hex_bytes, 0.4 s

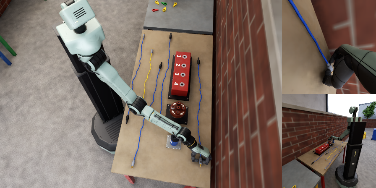R 309 1481 285, -2 81 -59, 99 -5 -10, 14, tips 22 33 128, 23 80 130, 8 52 90, -13 48 80. Base. Camera 2345, -5 88 48, 100 6 0

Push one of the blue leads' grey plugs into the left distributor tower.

8057FC805800800800ED57FE8427FE8017BF7FF800800800800800800800800800
